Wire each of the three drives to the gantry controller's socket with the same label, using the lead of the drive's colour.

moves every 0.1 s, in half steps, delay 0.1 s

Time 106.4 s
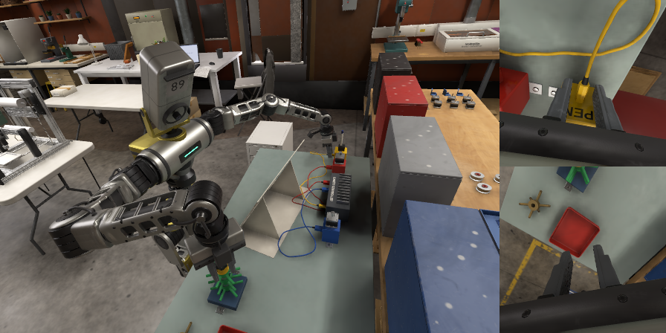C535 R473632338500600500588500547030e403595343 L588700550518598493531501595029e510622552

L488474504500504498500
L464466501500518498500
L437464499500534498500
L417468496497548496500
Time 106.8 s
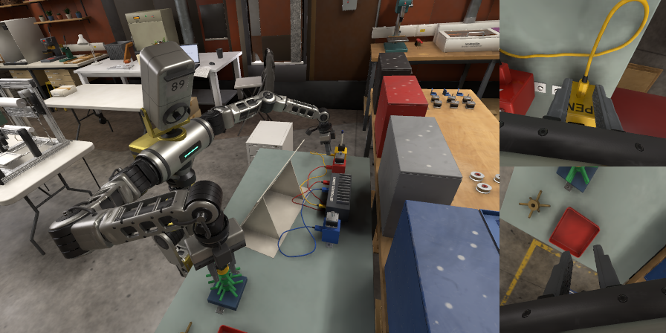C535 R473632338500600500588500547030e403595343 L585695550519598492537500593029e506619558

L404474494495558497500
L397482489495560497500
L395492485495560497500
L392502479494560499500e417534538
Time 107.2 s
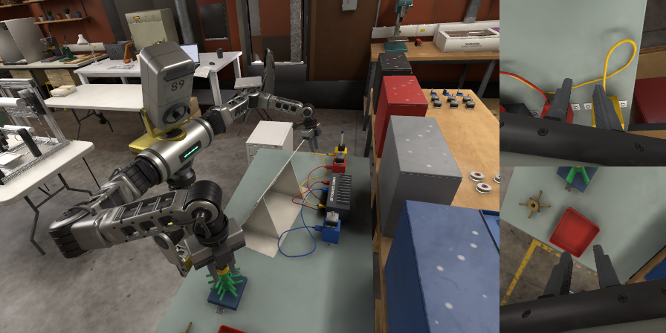C535 R473632338500600500588500547030e403595343 L564690549517597483570500571029e487621574

L391512473490558499500
L390520470488556500500
L391522472490554499500
L391522472490554499500
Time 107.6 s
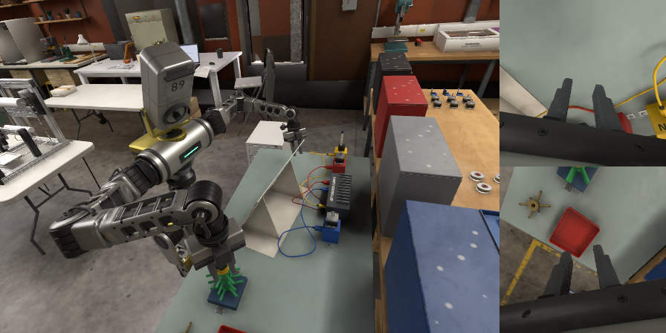C535 R473632338500600500588500547030e403595343 L541691543509595471594502535029e468627581

L391520472490556499500e436518507
L391522472490556499500
L396522469490552499500
L412524464492540501500
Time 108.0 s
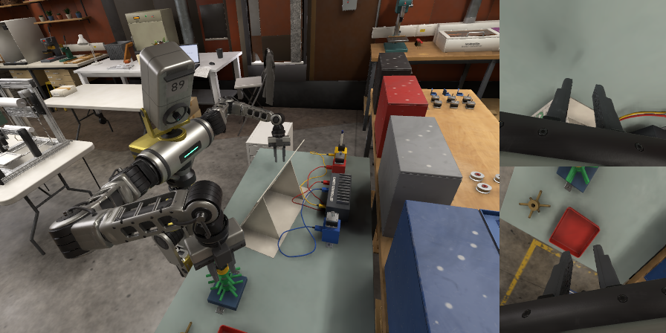C535 R473632338500600500588500547030e403595343 L517696537496593463600501493029e453630584

L435528457494528501500e482502501
L456530450498514500500e500504500
L472530447500504500500
L493524451e540490500
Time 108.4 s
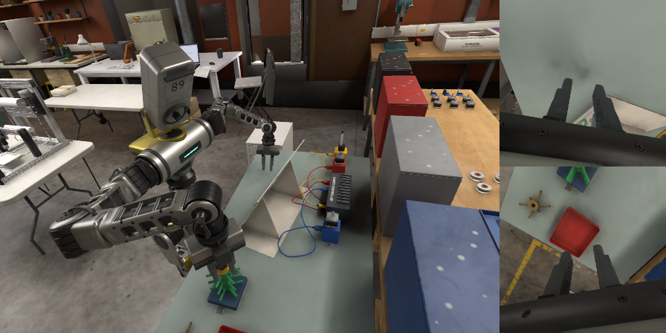C535 R473632338500600500588500547030e403595343 L502702527488591461596500471029e449631584

L510518458e557480500
L520510473e556474498
L524502482e550476495
L524498486e542482494
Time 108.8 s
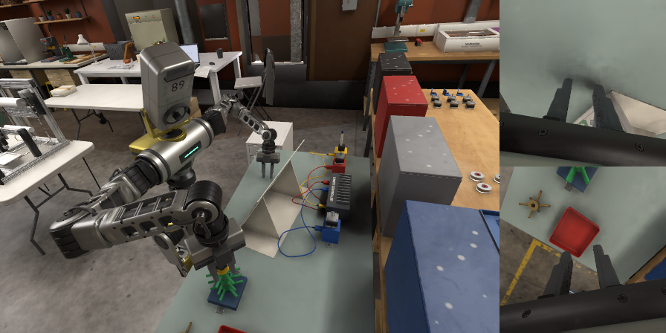C535 R473632338500600500588500547030e403595343 L502706519488591461596501471029e459627583

L524500486e537490493
L523500489e529494494
L519500489e525492494
L511502494
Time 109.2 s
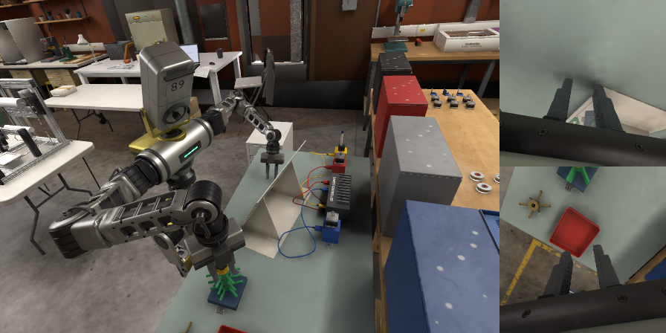C535 R473632338500600500588500547030e403595343 L507706516488591461596501471029e467624582

L506502497
hold
hold
L491500507
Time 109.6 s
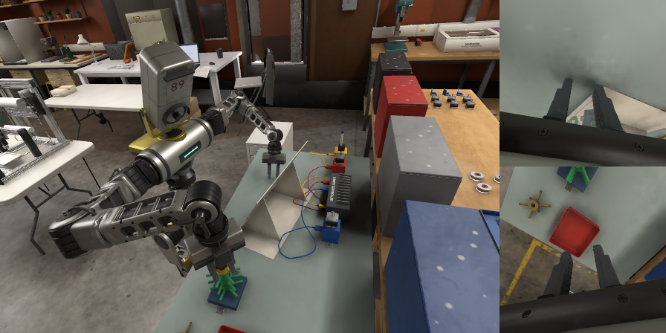C535 R473632338500600500588500547030e403595343 L509706515488591461596500471029e469623581

L482496517
L489482536
L502468556
L510458571
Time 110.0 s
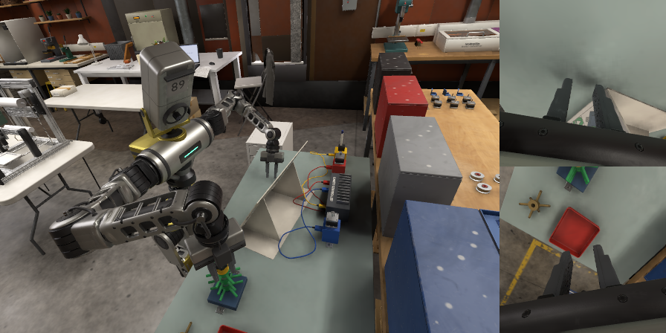C535 R473632338500600500588500547030e403595343 L507704519488591461596500471029e464623583

L518452578502500500500e450508505
L519442578512500496500
L521434576521500493500
L520434570525500492500
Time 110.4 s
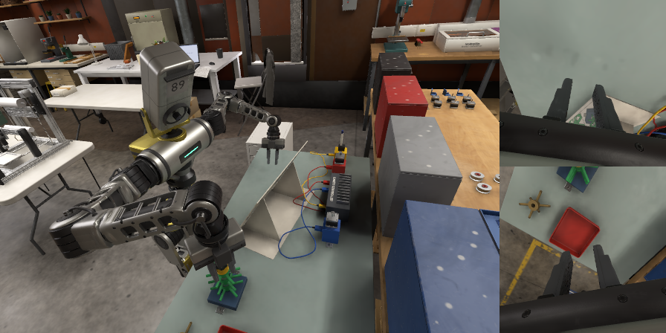C535 R473632338500600500588500547030e403595343 L510693535489593464596500471029e453624584

L519438560525500494500
L514454542520500495500
L508472525512500496500
L504488512506500499500
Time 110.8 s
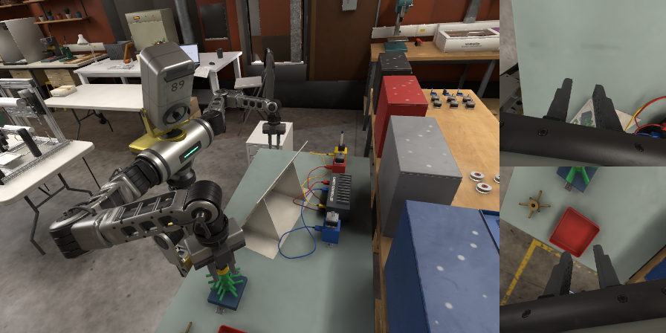C535 R473632338500600500588500547030e403595343 L514680548494598480596500471029e450621585

hold
L500500500
hold
hold
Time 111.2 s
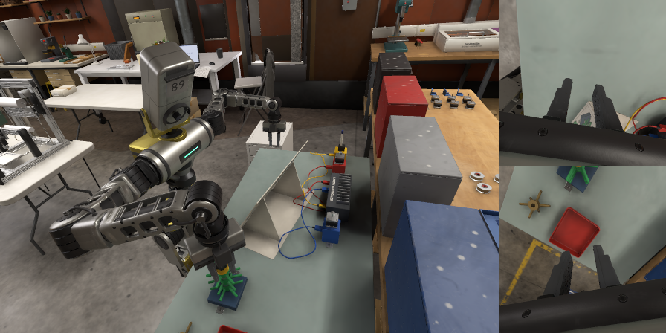C535 R473632338500600500588500547030e403595343 L514678550495598483596500471029e450621585

hold
hold
hold
hold
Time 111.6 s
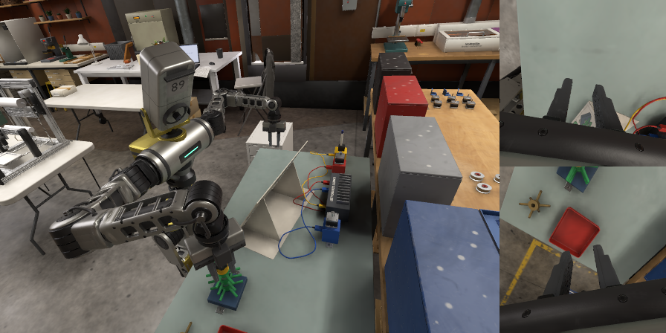C535 R473632338500600500588500547030e403595343 L514678550495598483596500471029e450621585

hold
hold
hold
hold
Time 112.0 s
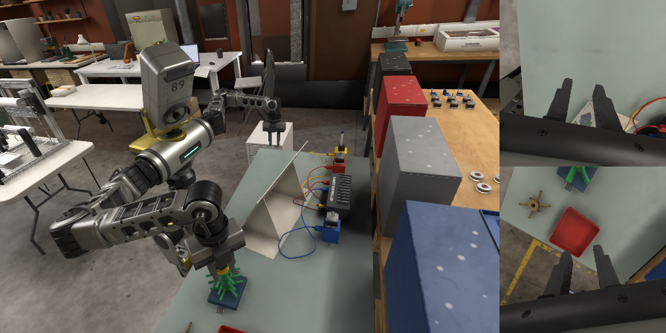C535 R473632338500600500588500547030e403595343 L514678550495598483596500471029e450621585

done
